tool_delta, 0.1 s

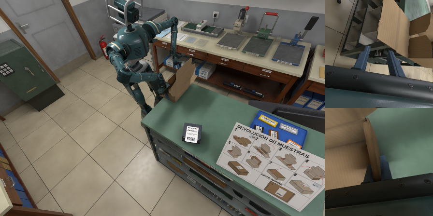R -31 912 869, 36 89 -28, -59 -2 -81, 9. L 99 928 1268, 31 58 -75, -50 -58 -65, 40. Base. Camera 1786, -8 76 64, 100 10 0

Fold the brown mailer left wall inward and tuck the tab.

R498502505496502499492 L483479524500500500500 B500500500
